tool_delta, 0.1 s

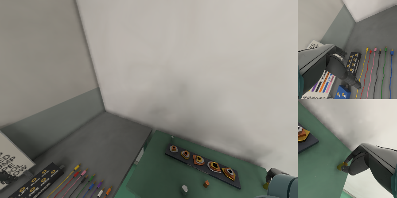R 632 644 226, 0 100 0, 43 0 90, 3, tips 15 34 124, 15 61 125, 6 43 73. L -471 433 113, 0 100 0, 42 0 -91, 96, tips 15 12 123, 21 -106 124, 4 -106 125. Base. Head -25 30. Camera 690, 0 50 87, 100 0 0

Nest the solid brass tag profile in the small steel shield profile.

R500500500500500500497t501515495i502487495m500500497 L500500500 B500500500 E501501
